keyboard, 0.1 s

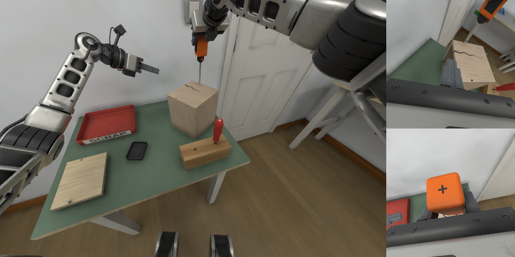R 27 120 596, -24 64 73, 95 0 32, 42. L -151 207 527, 72 49 49, 63 -16 -76, 0. Base. Head 3 46. Camera 476, 0 71 70, 100 0 0

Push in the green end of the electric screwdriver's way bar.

R> a1 s1 x10
